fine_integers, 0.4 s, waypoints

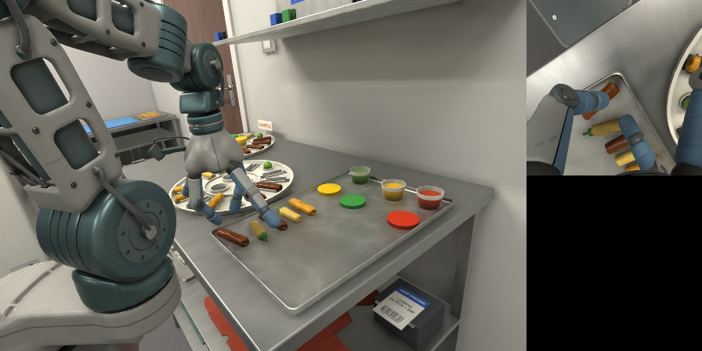R 380 7 57, 1 1 -100, 97 24 1, 24, tips 0 -21 157, 124 0 138, 0 21 158, -124 0 138. Base. Camera 187 -472 320, 48 80 -37, 82 -56 -14
37959,725,5743,19336,24696,191,2366,0,-2126,15735,12377,0,13838,0,2140,15761,-12386,0,13830,0,0,0

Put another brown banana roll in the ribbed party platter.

37369,-1549,4200,19341,24739,18,2358,0,-2075,15726,12396,0,13797,0,2192,15761,-12396,0,13885,11,0,-1
